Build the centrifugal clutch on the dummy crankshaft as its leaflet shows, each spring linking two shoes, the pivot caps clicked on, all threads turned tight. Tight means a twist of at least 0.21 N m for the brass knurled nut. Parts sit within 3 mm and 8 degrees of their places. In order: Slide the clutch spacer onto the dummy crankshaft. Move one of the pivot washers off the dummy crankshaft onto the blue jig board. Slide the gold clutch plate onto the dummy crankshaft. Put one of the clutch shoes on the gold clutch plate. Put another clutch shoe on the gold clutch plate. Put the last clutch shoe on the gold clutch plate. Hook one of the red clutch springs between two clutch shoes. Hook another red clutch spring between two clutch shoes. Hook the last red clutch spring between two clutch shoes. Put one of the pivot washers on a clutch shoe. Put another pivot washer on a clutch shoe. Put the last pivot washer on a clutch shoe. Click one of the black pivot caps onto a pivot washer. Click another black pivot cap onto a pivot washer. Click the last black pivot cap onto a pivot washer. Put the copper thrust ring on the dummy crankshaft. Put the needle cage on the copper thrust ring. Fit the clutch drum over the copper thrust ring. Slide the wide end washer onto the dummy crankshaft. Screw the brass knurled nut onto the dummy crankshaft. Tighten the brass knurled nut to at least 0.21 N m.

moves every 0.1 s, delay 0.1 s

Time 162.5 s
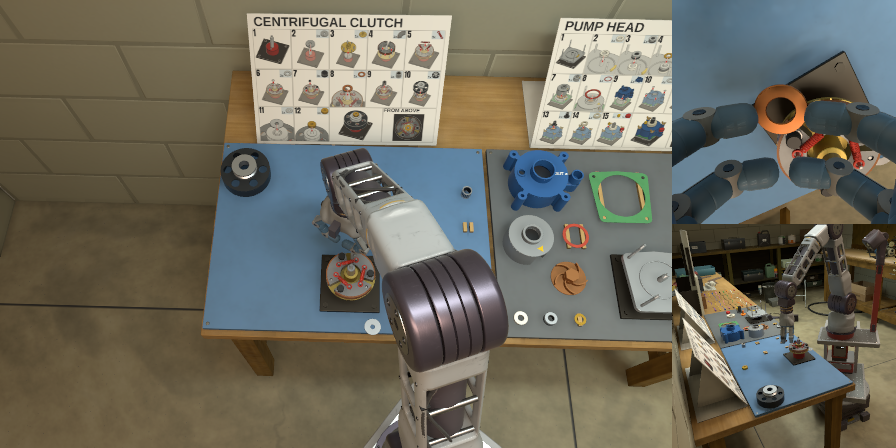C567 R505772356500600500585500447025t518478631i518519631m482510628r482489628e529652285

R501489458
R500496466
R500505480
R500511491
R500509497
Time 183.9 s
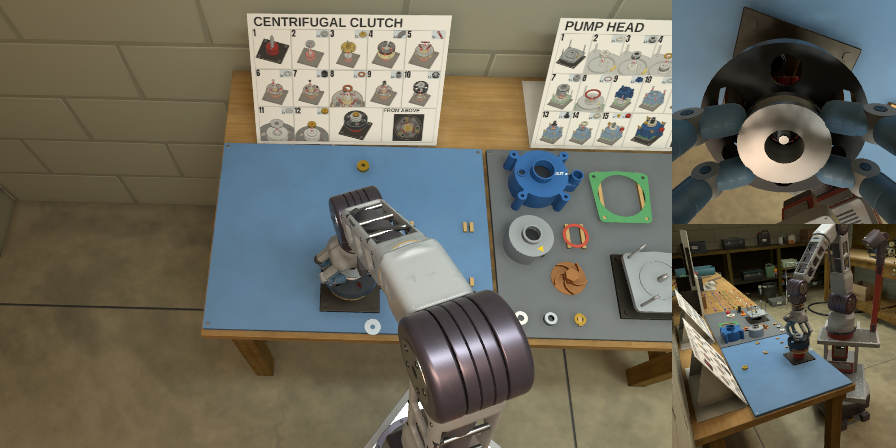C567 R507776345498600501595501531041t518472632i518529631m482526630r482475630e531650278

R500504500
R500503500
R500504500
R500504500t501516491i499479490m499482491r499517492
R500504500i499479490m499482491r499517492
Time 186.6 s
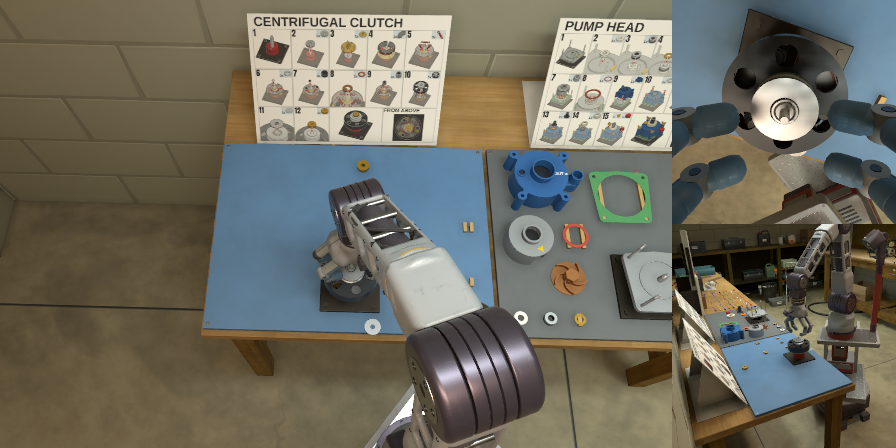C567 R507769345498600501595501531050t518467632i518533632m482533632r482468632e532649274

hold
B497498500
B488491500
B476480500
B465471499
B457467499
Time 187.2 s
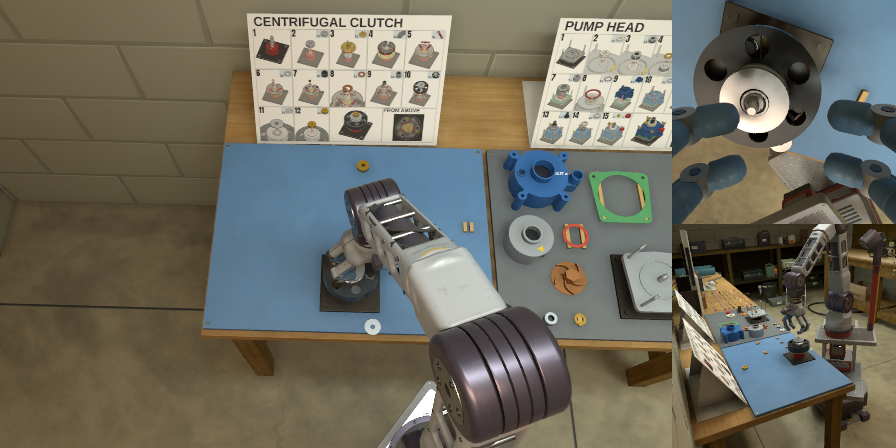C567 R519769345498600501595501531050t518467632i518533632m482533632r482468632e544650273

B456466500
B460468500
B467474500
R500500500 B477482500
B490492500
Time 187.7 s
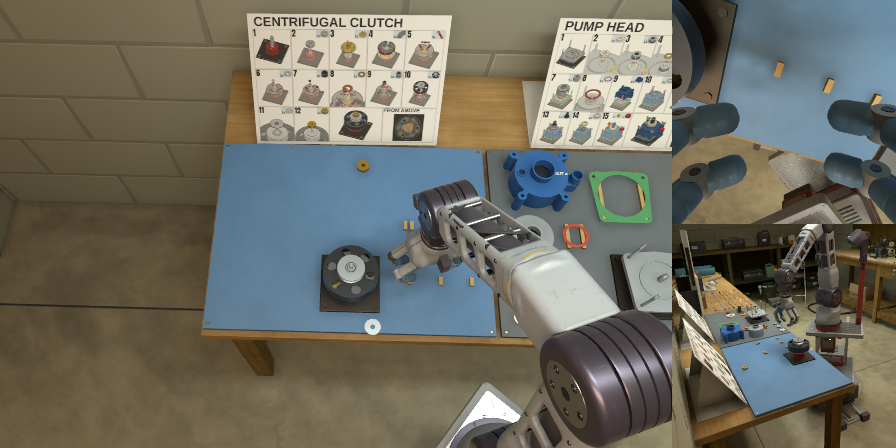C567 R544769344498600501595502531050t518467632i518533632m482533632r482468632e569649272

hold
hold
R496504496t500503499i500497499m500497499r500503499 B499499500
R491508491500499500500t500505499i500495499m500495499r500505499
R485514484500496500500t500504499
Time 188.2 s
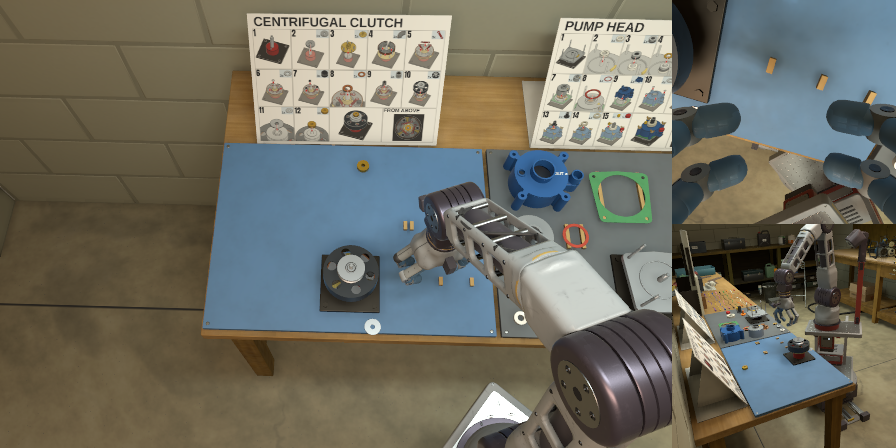C567 R543771342498600501595501531044t518470631i518530631m482530631r482470631e569650272

R479520477500493500500i500496500m500496500r500503500
R474525473500491500500t500503499i500498499m500498499r500502499
R472527471500490500500t500505499i500495498m500495498r500505498
R471529470500490501500t500500499i500498500m500498500r500502500
R472529470500490501500t500501500i500495499m500495499r500505499
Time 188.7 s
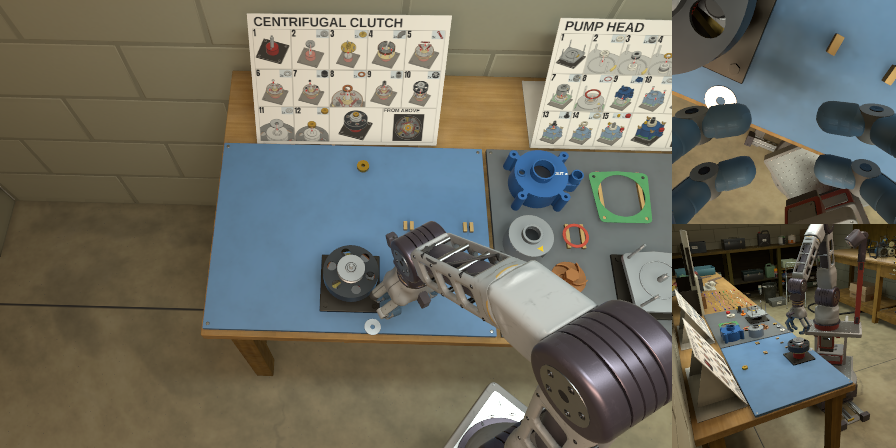C567 R530784328499600501589501546034t518475630i518525630m482525630r482475630e563651275

R476529474500492501500t500498501i500502501m500502501r500498501
R481527479500494501500m500502501
R488522488i500503501
R494517494
R498509499
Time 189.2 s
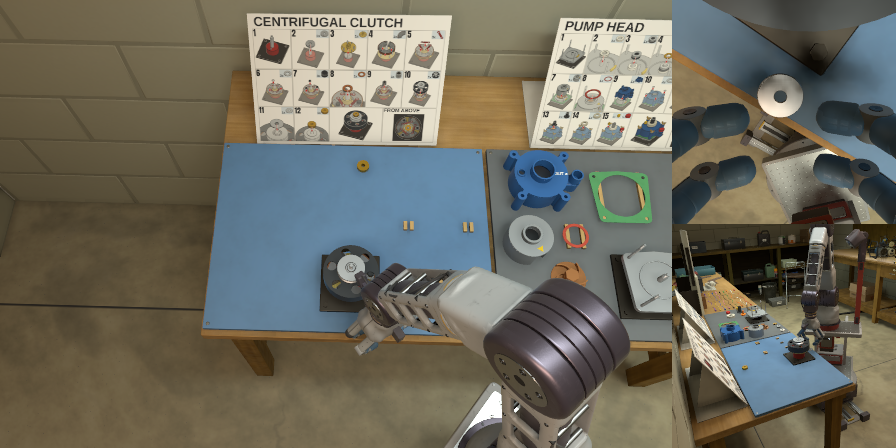C567 R521797319498600501584501554037t518473631i518526631m482526631r482474630e553654282

R499503500
R500500500500499500500
hold
R500500500500500500500
R500501500
R501507499
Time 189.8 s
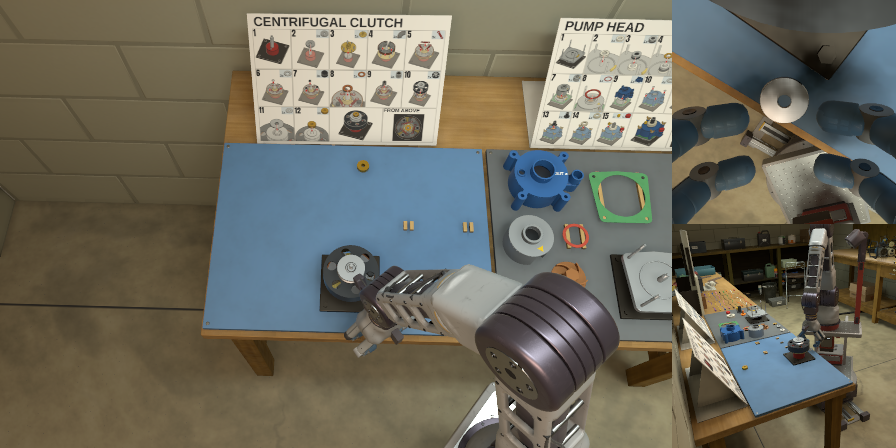C567 R521798319498600501584501555037t518473631i518526631m482526631r482474630e553654282

R502513499
R501513499
R501509499
R500505500
hold
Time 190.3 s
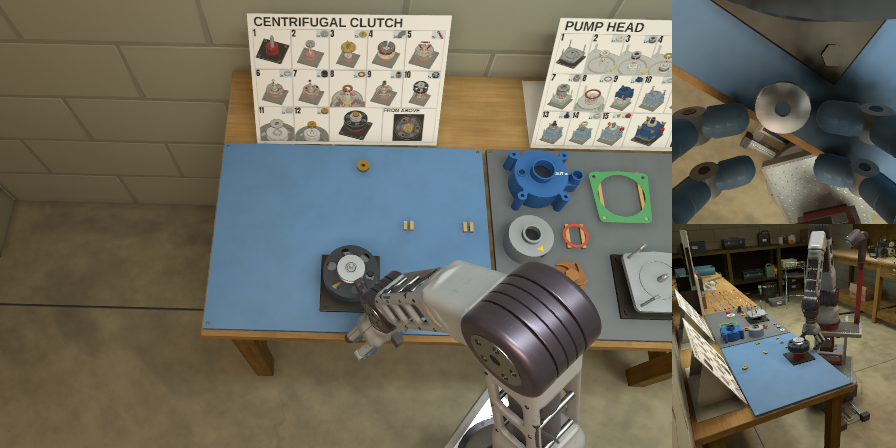C567 R521803318498600501584501555037t518473631i518526631m482526631r482474630e549656286

hold
Rt500504500i500499500m500498500r500502500
Rt500507500i500495500m500495500r500505500
hold
R500500500i500495500m500495500r500505500
Rt500497500i500500501m500495500r500505500
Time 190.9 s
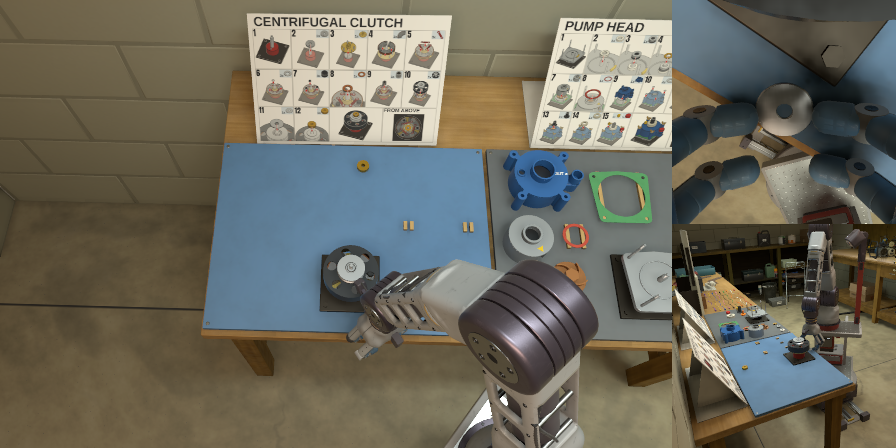C567 R521803318498600501584501555028t518479631i518523630m482522630r482478630e549656286

Rm500495500r500505500
Rt500500499i500497499m500498499r500502499
Rt500505498i500493498m500496498r500504498
Rt500507497i500490496m500493496r500507496
Ri500490496
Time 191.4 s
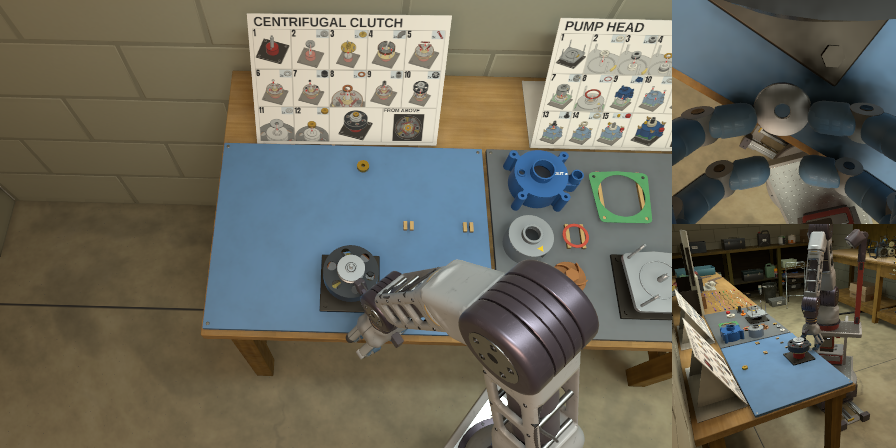C567 R521803318498600501584501555028t518478630i518521630m482514628r482485628e549656286

Rt500507497m500495498
Rm500498500r500502500
hold
Ri500489496
hold
R500500500
R500494500
R500487500500499500500
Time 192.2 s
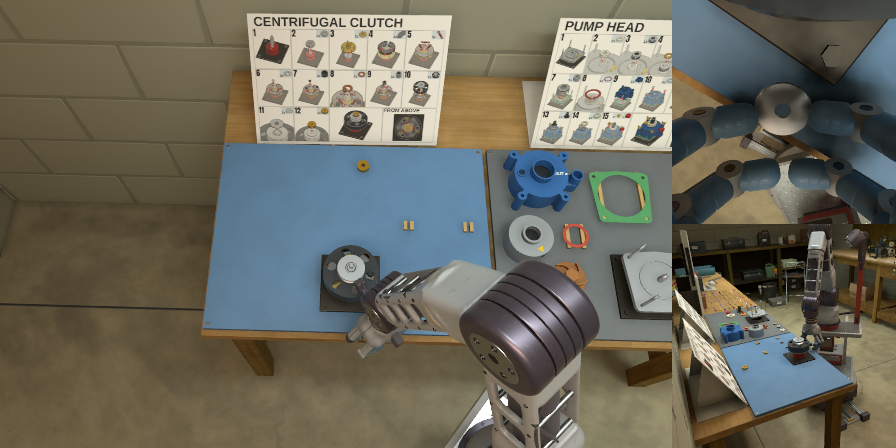C567 R521802318498600501584501555027t518478631i518521631m482510627r482490627e550656286

R500476500500493500500
R500467502500486500500t500506498i500490496m500501501r500499501
R499461506500480500500i500491496
R497459512500475499500
R494461519500474499500i500492496m500501500r500499500
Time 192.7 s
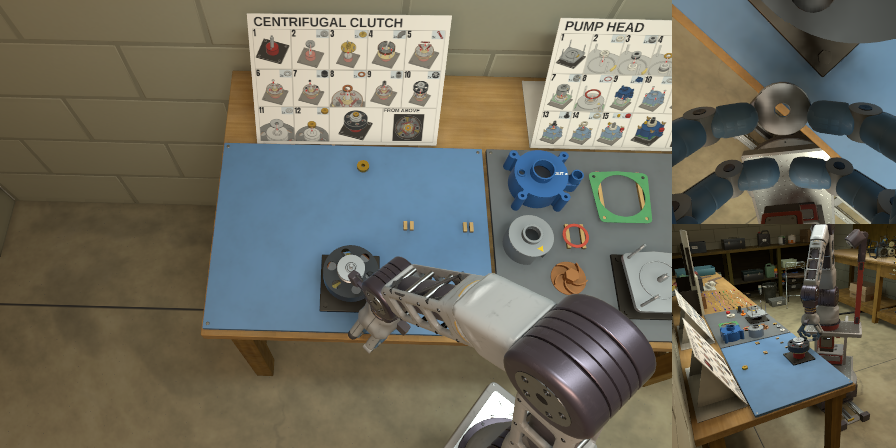C567 R521785321498600501565501576027t518478631i518521631m482511628r482489628e561651273

R491467527500474500500t500505497m500502500r500498500
R488475534500473500500i500493497r500498501
R487482538501474500500
R488489537501477500500t500506497i500491496m500499500r500501500
R489493531501482500500t500507496i500490495m500498499r500503498
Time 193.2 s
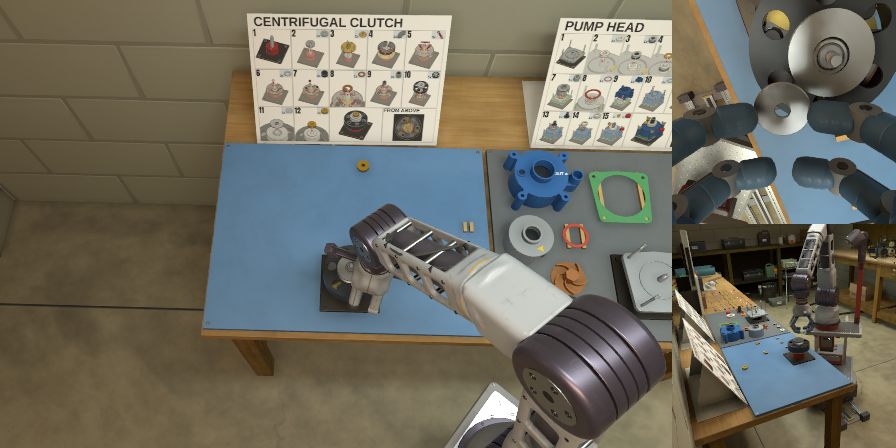C567 R515772338498600500522500597027t518478631i518521631m482512628r482487628e560652278

R492499521500489500500
R496504512500495500500
R498504506
hold
R500500500
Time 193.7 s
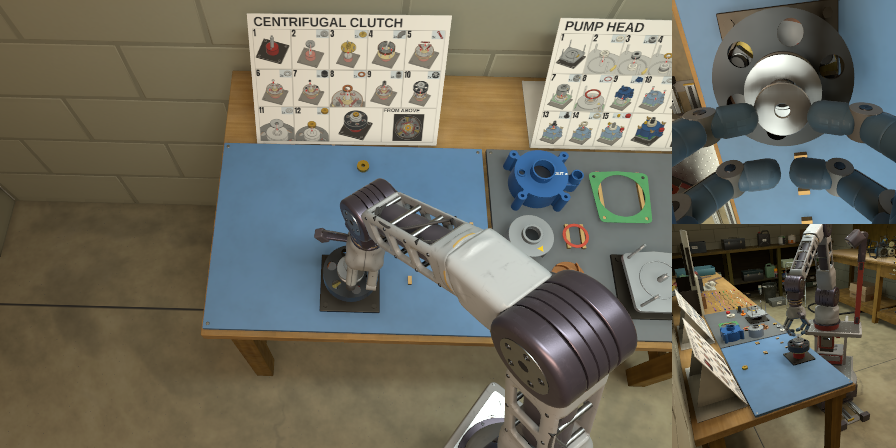C567 R512772345498600500512500599027t518478631i518521631m482511627r482490627e557653283

Ri500490496r500499501
hold
R500501500
R499502500
R499503500t500506498i500491496m500500501
R500504500m500501501
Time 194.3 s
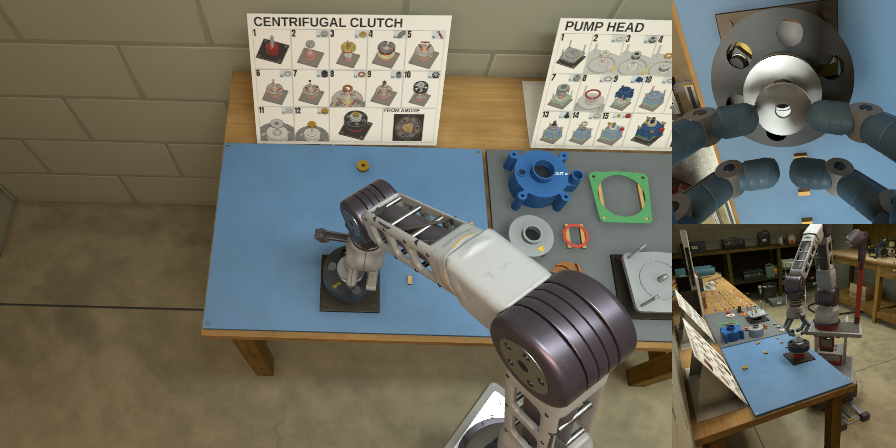C567 R512773345498600500512500599027t518479631i518521631m482511627r482489627e556653283

R500505500
R500505500t500505497r500499501
R500504499i500492496r500498501
R500505499m500501500
R500505500
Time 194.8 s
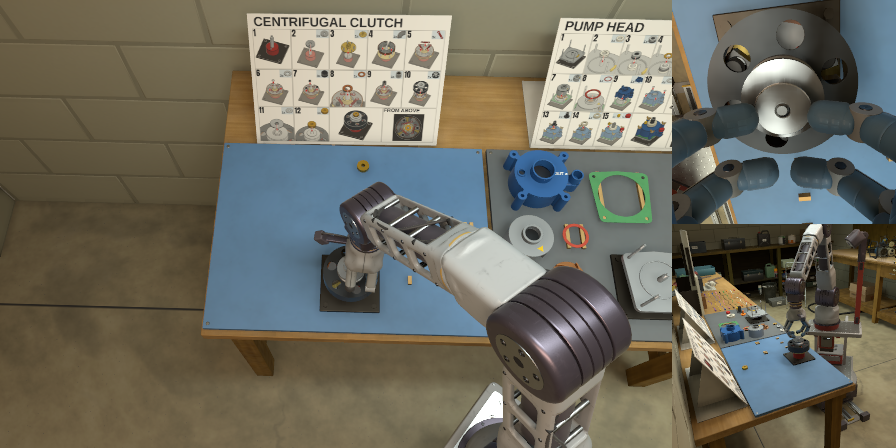C567 R512775345498600500512500599027t518478631i518521631m482511628r482488628e556654284

R500505500
R500504500t501506497i499490496m500499500r500501499
R500504500t500505498i500492497
Rt500502499i500497499r500501500
Rt499500500i500501500m500501500r500499501
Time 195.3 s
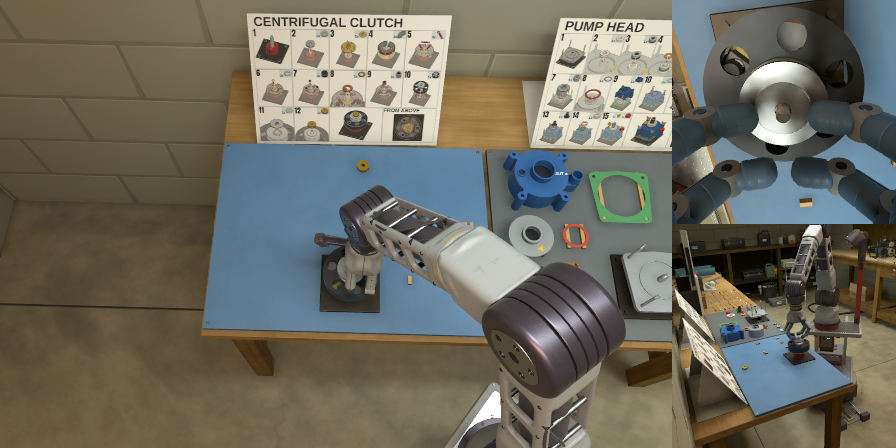C567 R512778345498600500512500599027t518478631i518521631m482511628r482488628e555654285

Rt500499500m500502500r500498501
Rt500498500i500501500r500498500
Ri500502500m500502500r500498500
Rt500497499i500504499m500509501r500492501
Ri500505500m500511502r500490502
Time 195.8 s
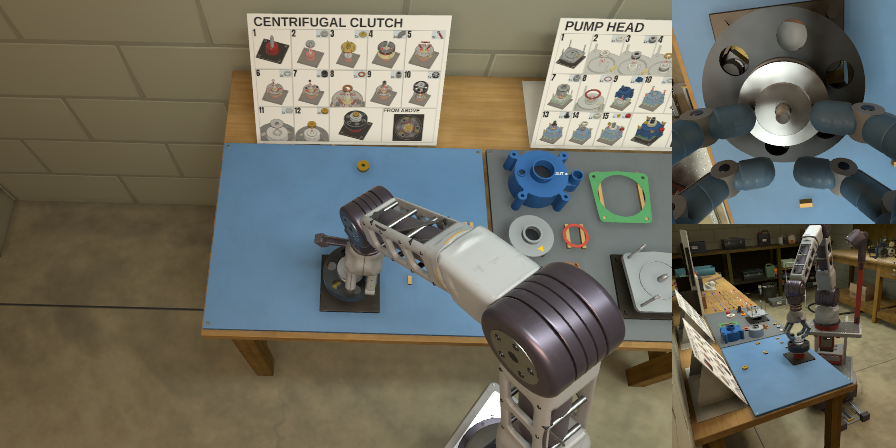C567 R512778345498600500512500599032t518476631i518524631m482515628r482484629e555654285

Ri500503500r500491502
Ri500501500m500505502
Ri500499499
Rt501500500
Ri500499500m500501500r500499500
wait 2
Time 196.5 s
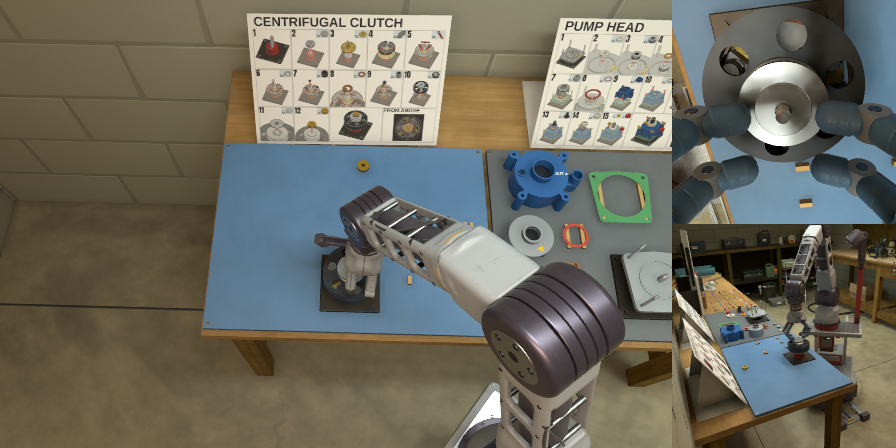C567 R512778345498600500512500599035t519474630i518525631m482525631r482475631e555654285

R500493500t500501500i500499499m500498499r500501499
R500485502t500504499i500495498m500495498r500505498
R501481508500498500500t500501500i500499500m500499500r500501500
R502483516500495499500m500501501
R502491529500488499500
R502502541501481500500
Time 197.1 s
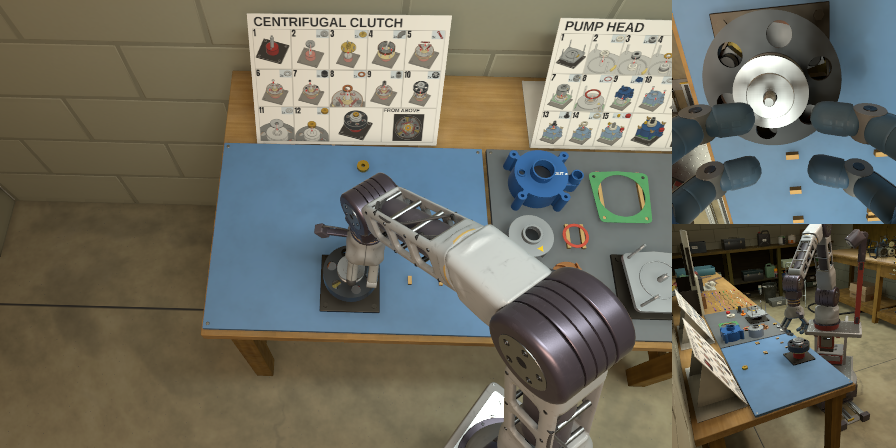C567 R513770350498600501507500600032t519476630i518524630m482523630r482477630e556654286

R502510547501475500500
R503513548501472500500
R503516549501471500500
R503516549501470500500
R502516549501470500500
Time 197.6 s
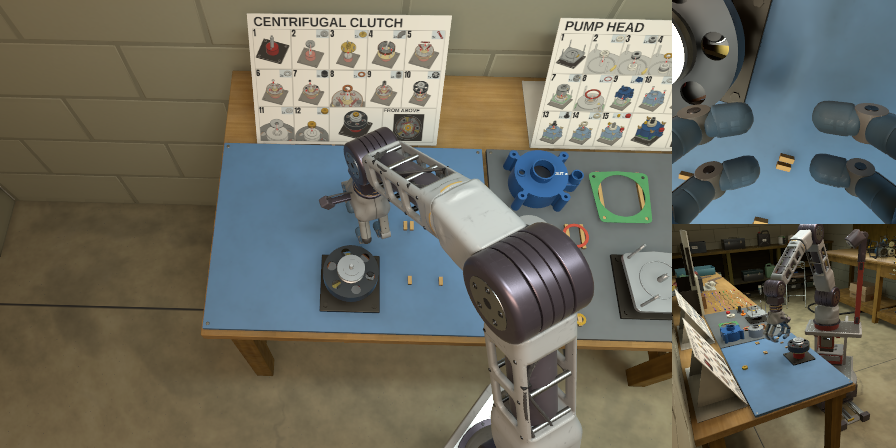C567 R514776375498600500459499591032t519476630i518524630m482524631r482477630e551664306

R502516549501471500500
R503516549501471500500
R502516549501470500500
R503516549501470500500
R502517547501472500500
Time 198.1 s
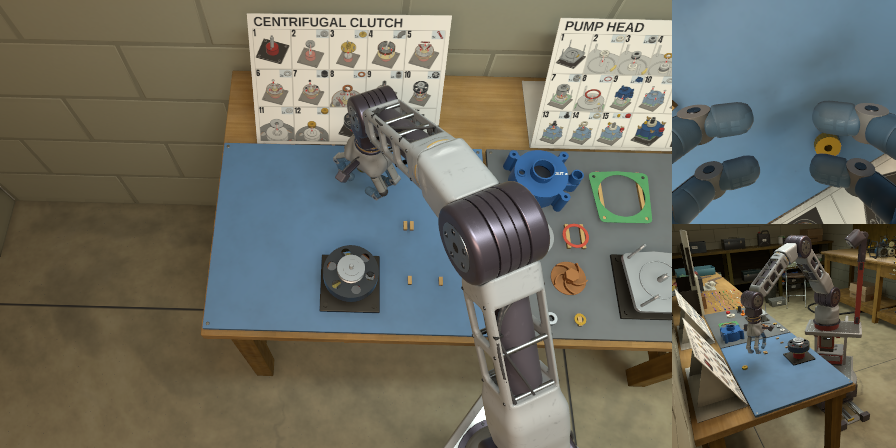C567 R515784402498600500417498555032t519476630i518524630m482524631r482477630e548680327

R502519541502479500500
R501522533502486500500
R501520520501493500500
R501516509
R500508502
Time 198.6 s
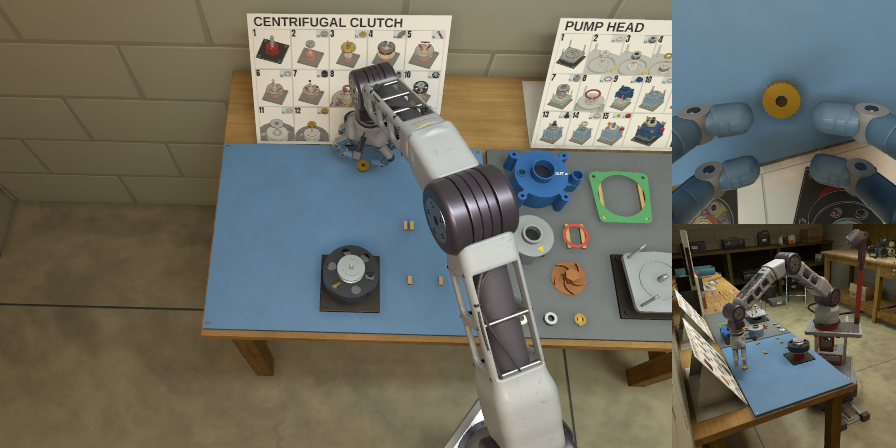C567 R516795419498600500404498529032t519476630i518524630m482524631r482477630e547694338

hold
hold
hold
R500508500
R500515500
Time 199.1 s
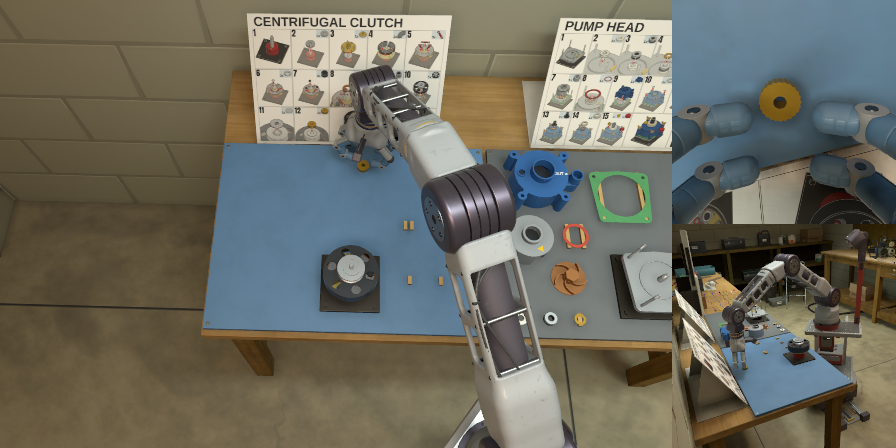C567 R516796419498600501404498529032t519476630i518524630m482524631r482477630e547695339

R500516500
R500510500
R500506500
hold
hold
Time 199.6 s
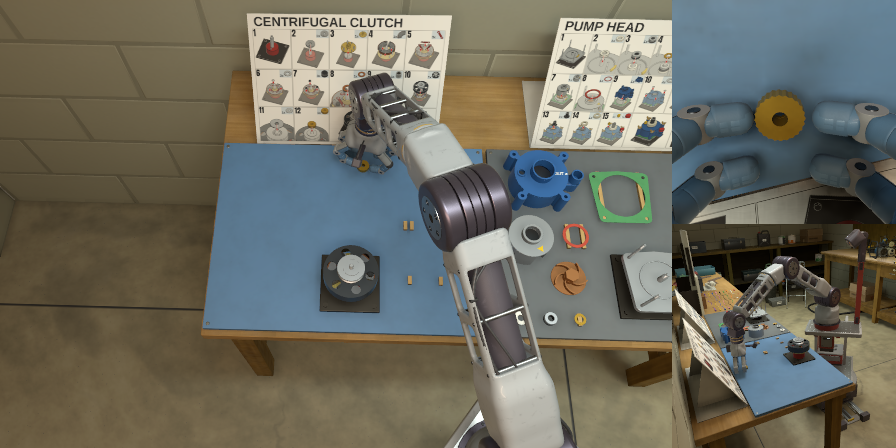C567 R516802419498600501404498530032t519476630i518524630m482524631r482477630e546697340

Rt500502500i500498500m500498500r500501500
Rt500505500i500495500m500495500r500504500
hold
Rt500504500i500495500m500495500r500504500
Rt500498500i500501500m500495500r500504500
Ri500501500r500504501
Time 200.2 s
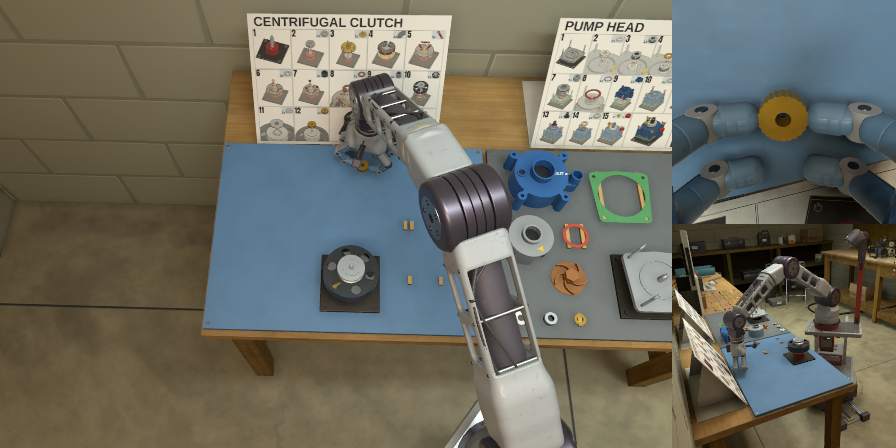C567 R516802419498600501404498530025t519480631i518520631m482518631r482481630e546697340

Rt500500499i500498499m500499499r500501500
Rt500504499i500493498m500496498r500503498
Rt500507498i500489496m500492496r500507496
Rt500508497i500488495m500491495r500509495
Rm500494497r500507497
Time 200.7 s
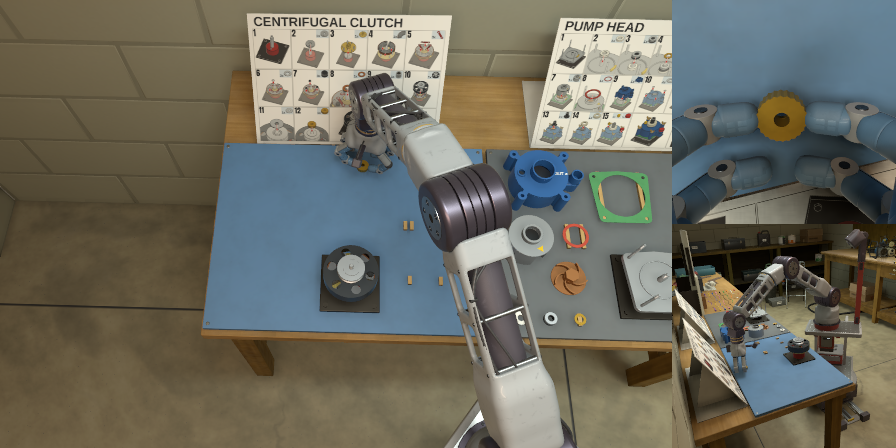C567 R516802419498600501404498530023t519480630i518519630m482511628r482487628e546697340

Rt500508497i500488495m500496499r500504499
hold
hold
hold
R499493498500499500500
R499485494500497500500
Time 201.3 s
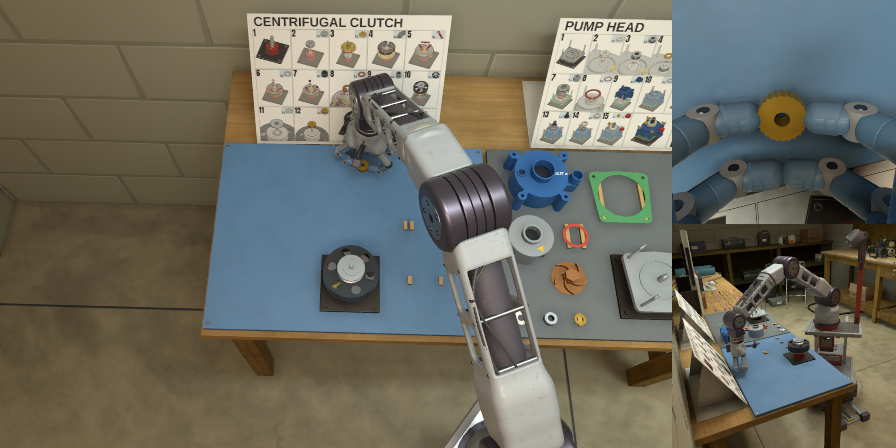C567 R516802419498600501404498529022t519480631i518519631m482506626r482492626e546696339

R497479483500490500500t499507497i500489496m500501501r500500501
R496478473500481500500t499506497i500490496r500499501
R495479468501474500500i500491496m500502501
R494484468500471499500i500491496r500498500
R494486468500470499500t500505498i500492497m500502501r500498501
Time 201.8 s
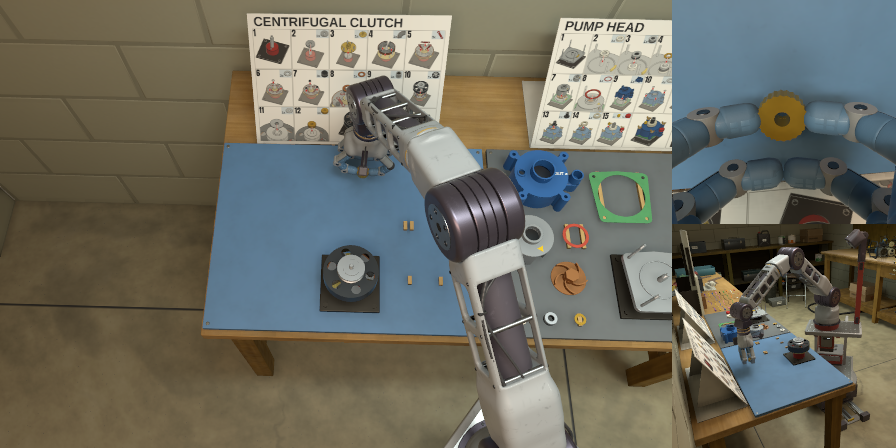C567 R514791407498600501400498498023t518480631i518519631m482507627r482491627e546683328

R494486468500470500500
R494486467500469500500t501506497i500491496
R494488467500469500500m500499500r500501500
R495488467500470500500m500499499r500501499
R494488467500470499500i500490496
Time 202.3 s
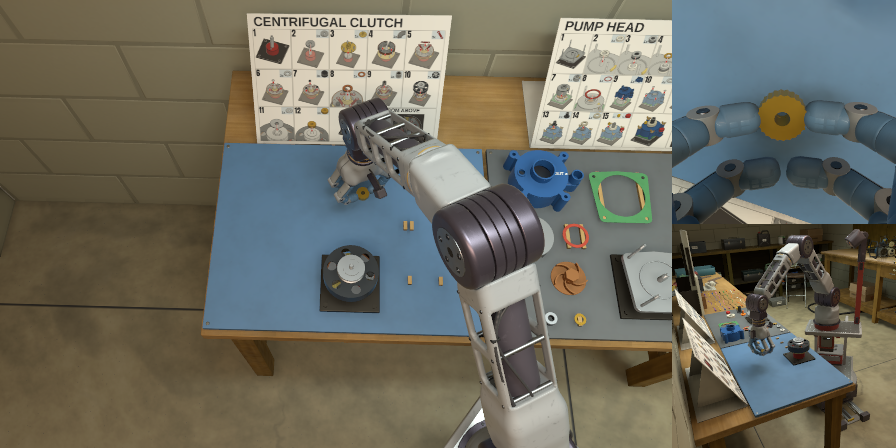C567 R511785390498600501417499444023t519480631i518519631m482508628r482490628e547671315

R494488467500469499500m500499499r500501499
R494488467500469500500t499507496i500489495
R495489468500470500500m500499499r500501499
R494489467500470500500
R494489467500469500500m500499500r500501500
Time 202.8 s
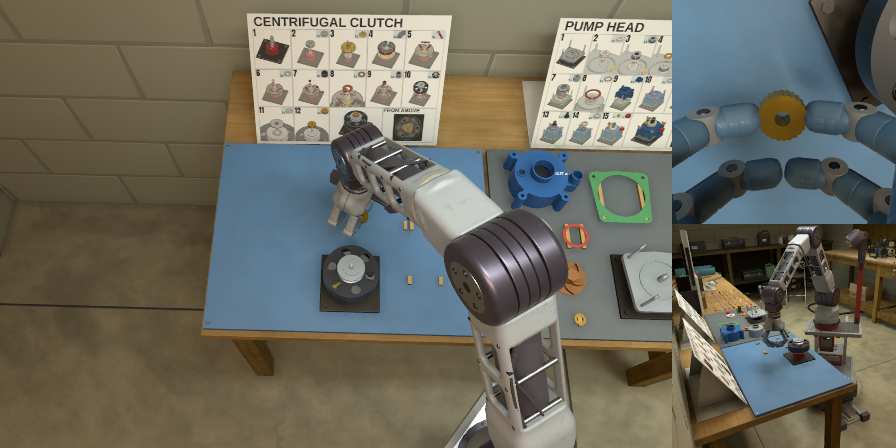C567 R508779372498600501461500408022t518481630i518519631m482507627r482491627e549663302

R494488467500469499500
R494489467500470499500
R494490466500470500500
R494490466500472500500
R495491467500476500500
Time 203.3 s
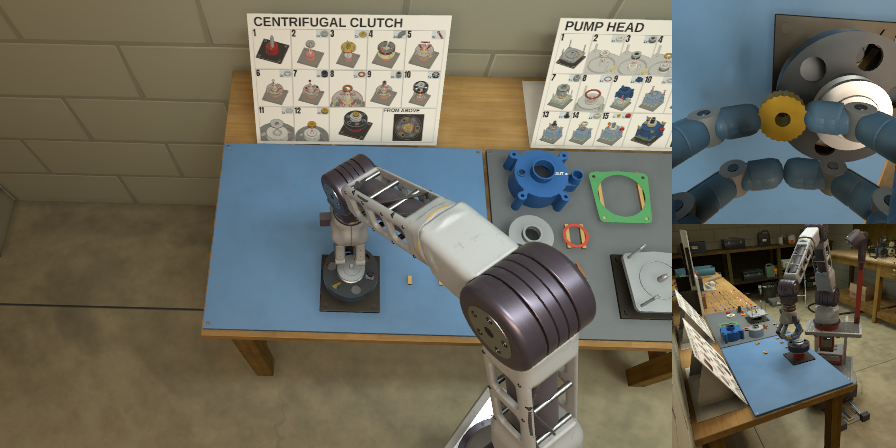C567 R505773354498600501517501401022t518481630i518519631m482507627r482492627e552656288

R496496474500485500500t501506497i499490495m500501500r500499500
R497501483500493500500i499491496
R498503492i499491496
R499501498499500500500
R500500500i499490495m500499500
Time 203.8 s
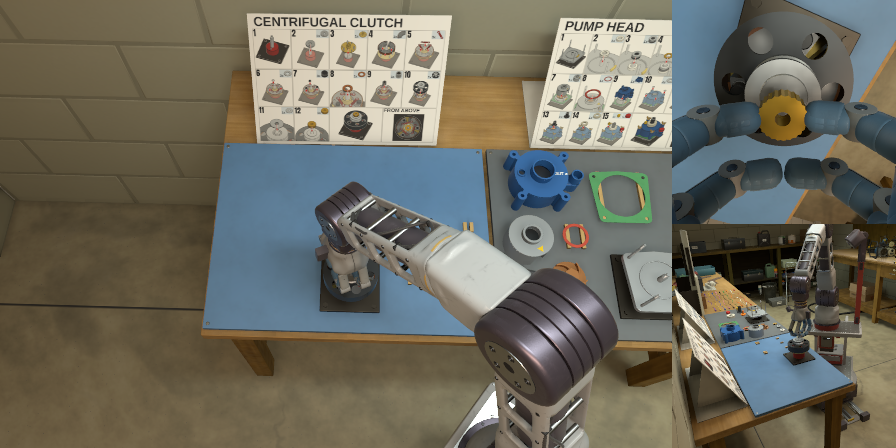C567 R503772343498600501536502407022t519481630i518519631m482508627r482491627e553654284

Ri499489495r500501500
Ri499489495
R500501500i499489495
R500502500i499489495
R500503500
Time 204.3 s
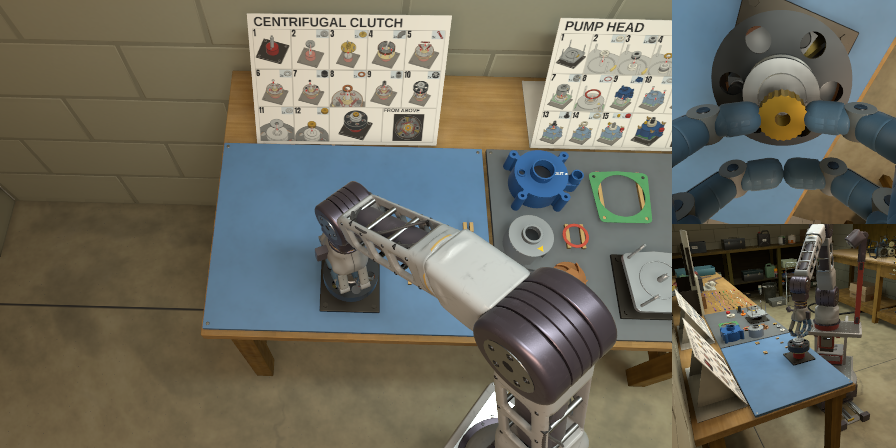C567 R503772343498600500535501406022t519481630i518519631m482507627r482491627e553655284

R500504500i499490495m500501500r500499500
R500505500t499506498i499490496
R500505500i499491496
R500504500
R500503500
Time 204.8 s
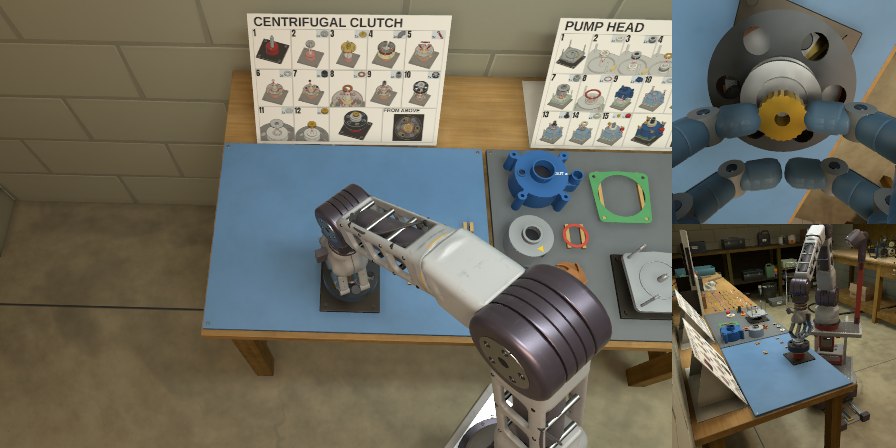C567 R503775344498600500535501406023t518480631i518519631m482508627r482491627e552655285

R500502500
R500501500
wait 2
R499500502500515500500
R499500505500532500500
R500501507499545500500
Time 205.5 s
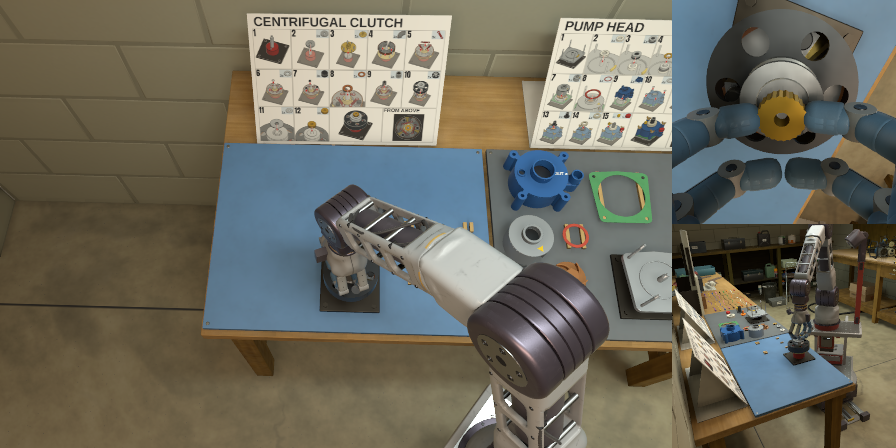C567 R503775344498600501521501402023t518480631i518519631m482508627r482491627e551655286

R501500508499553501500
R503500508499556501500t501506496i499491496
R505501507499556500500t501507496i499490496
R507501506499556500500i499490496
R508500504499556500500i499489496m500499500r500501500
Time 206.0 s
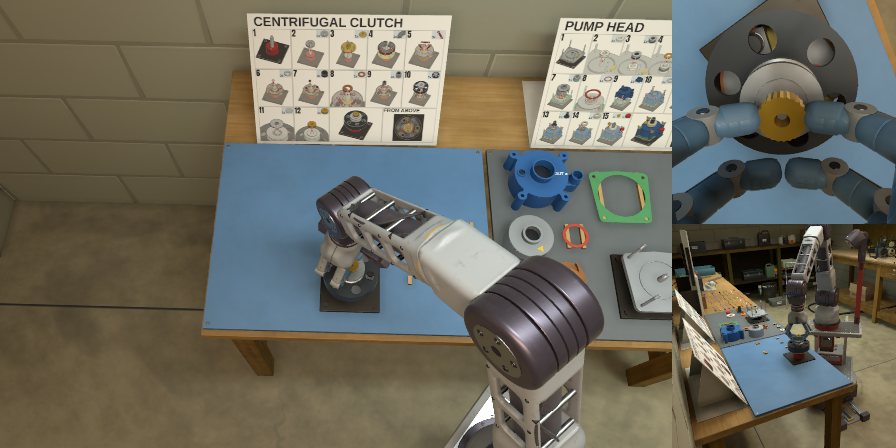C567 R504775349498600500430499429022t519480630i518519631m482508627r482491627e551656288

R509500502499556500500i499489495m500498499r500502499
R509501500499556500500i499488494
R509501498499556500500i499489495
R509500497499556500500i499489495
R509500495499556500500i499490495m500500501r500500501
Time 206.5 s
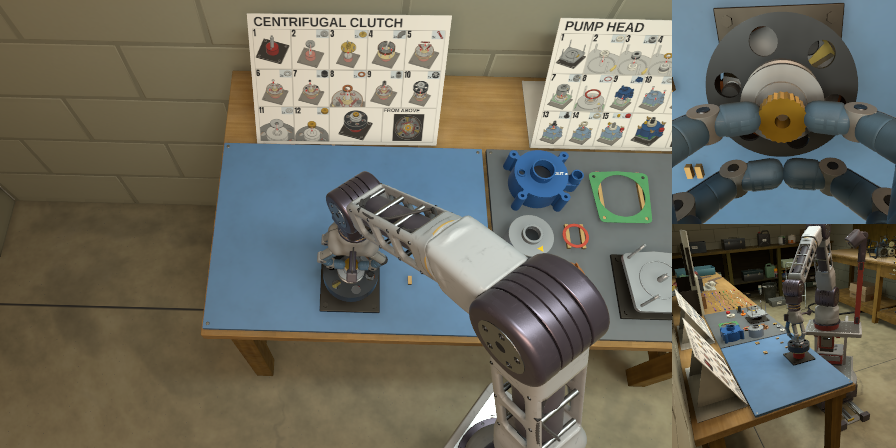C567 R508775350498600500403498525022t519481630i518519631m482506626r482492627e553656288

R508500493499556500500i499490495
R506500492499556500500i499490495m500501500r500499500
R504500491500556500500t499505498i499490496m500501500r500499500
R502500490500556500500i499490496
R500500490499556501500i499490496
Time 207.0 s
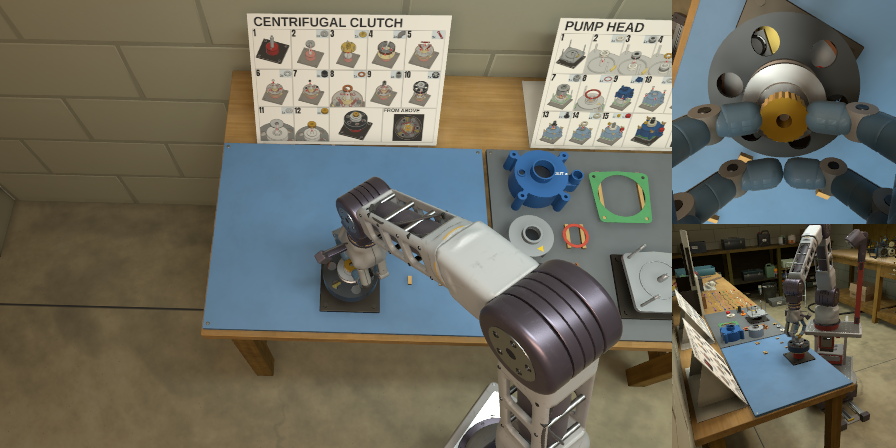C567 R512775346498600501473499596023t518481630i518520631m482507627r482491627e555654285

R499500490499556501500i499490496
R497500490499556500500i499490496
R495500491499556500500i499490496
R494500493499556500500i499489496
R493500494499556500500i499489496
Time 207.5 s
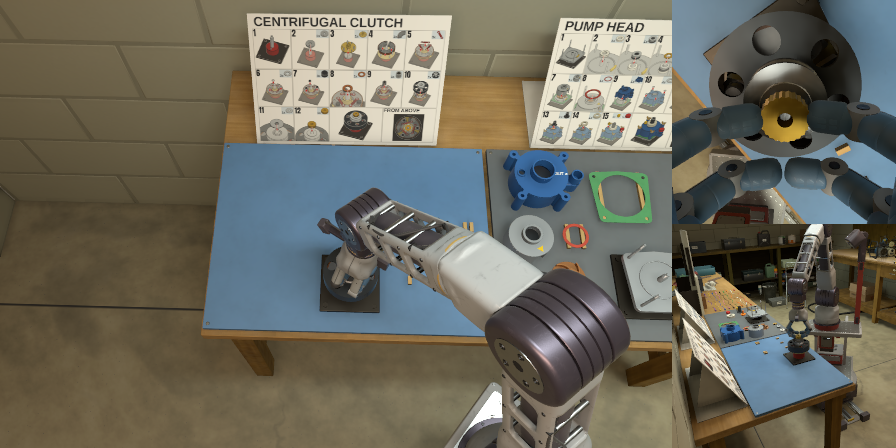C567 R510775342498600501570501571023t518481630i518520631m482508627r482491627e555654283

R491500496499556501500i498490495
R491500497499556501500i498490495
R491500499499556500500t500503498i499492497
R491500501499556500500t500501499i500497499
R492500503499552500500t500500499i500500501
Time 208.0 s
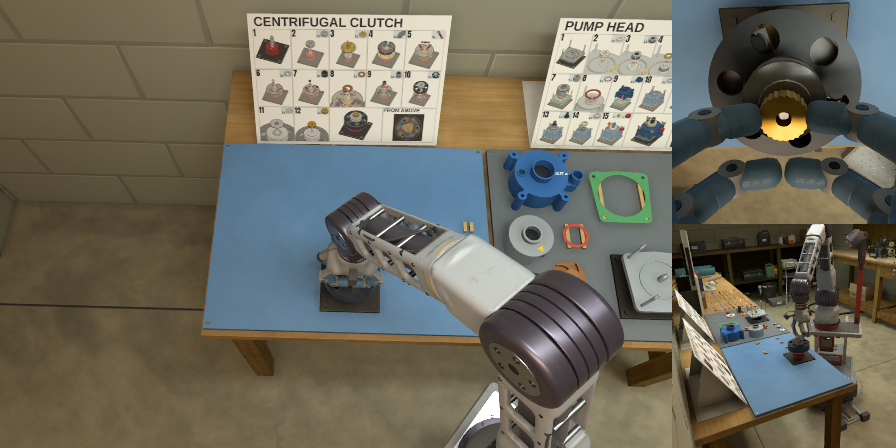C567 R506775341498600500597502475023t518481631i518519631m482508627r482491627e553654283

R495500502500533500500t500500499i500501500m500501500r500499500
Rt500499500i500501500m500502500r500498500
R500500500500502501500i500501500m500502500r500498500
Rt500497500i500503500m500504500r500496500
R500500500500500500500t500494501i500507499m500510501r500490501
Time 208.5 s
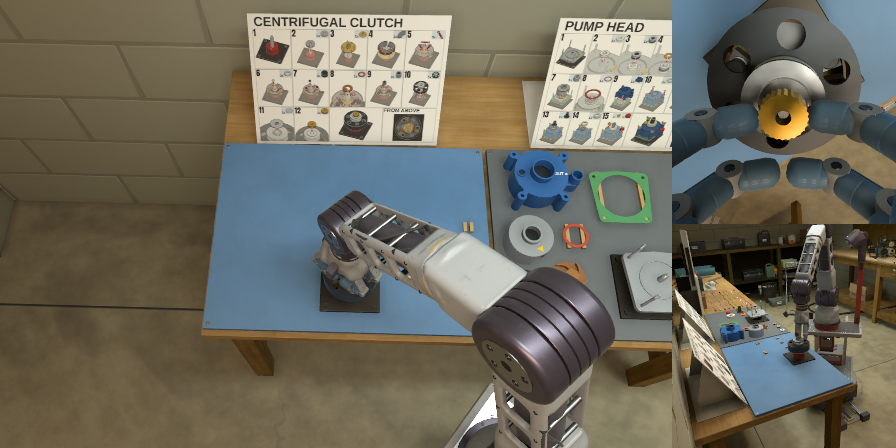C567 R504775342498600500579502439027t518479631i518522632m482509627r482489627e553655284

Rt500495500i500505499m500512502r500489502
Rt500499500i500502500m500510503r500491503
Ri500499500m500506502
R500500500500497500500t501502500i500497500
R502500499500484500500m500502501
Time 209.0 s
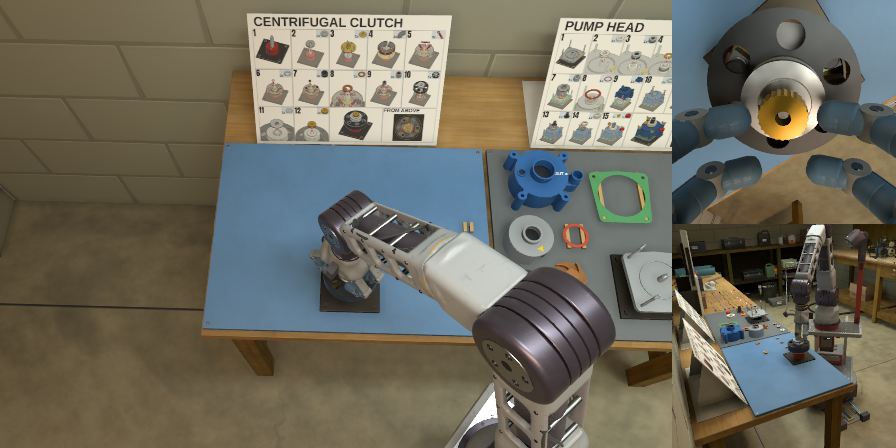C567 R504775342498600500580502439035t518475631i518526631m482522630r482477630e552655284

R505500498501469500500t500501500
R507500497501456500500
R507500498501448499500r500499500
R508500500501445499500
R508500501501444500500
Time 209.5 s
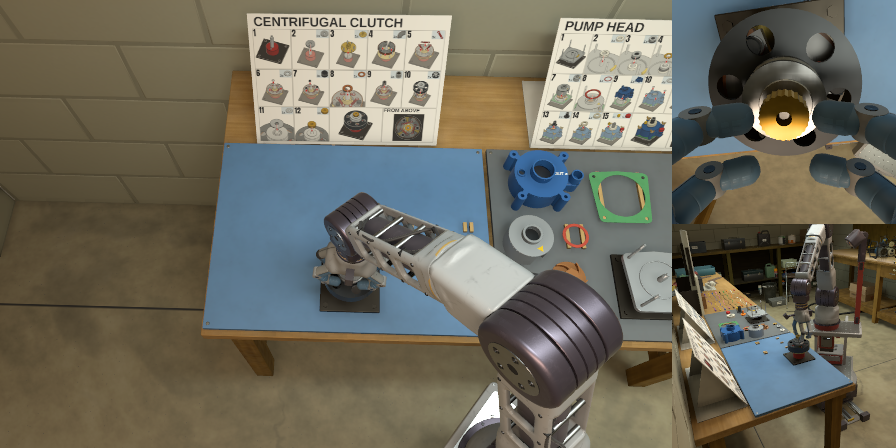C567 R507775341498600501600502507032t518476631i518524631m482524631r482476630e554654283

R508500503501444500500
R507500505501444500500
R506500506501444499500
R504500507501444499500
R503501508501444500500
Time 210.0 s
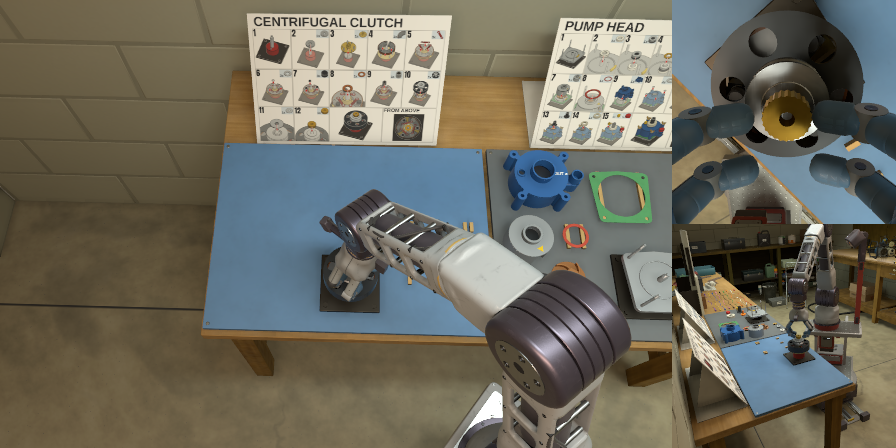C567 R511775343498600501544500590032t518476631i518524631m482524631r482476630e555654283

R502500509501444500500
R500500509501444499500
R497500508501443499500
R495500507501443500500
R495500506501444500500
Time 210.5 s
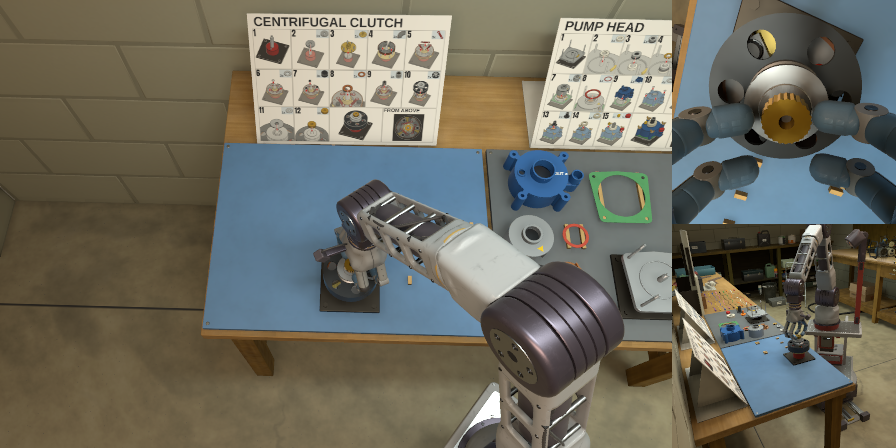C567 R511775347498600501444498583032t518476631i518524631m482524631r482476630e554655286

R494500505501444499500
R492500504501444499500
R491500502501444500500
R492500500501444500500
R492499499501444500500
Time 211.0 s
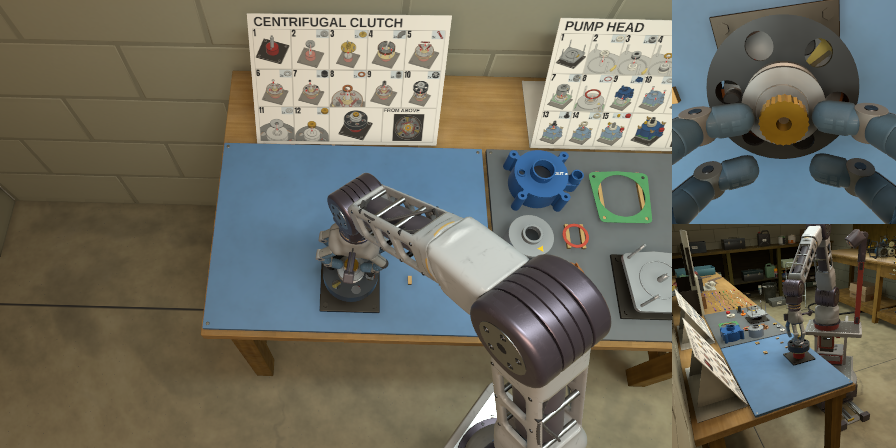C567 R507775349498600501400498493032t518476631i518524631m482524631r482476630e552656288

R492500497501444499500
R493500495501444499500
R494500494501444500500
R496500493501444500500
R497500492501444500500t500502500i500498500m500498500r500502500
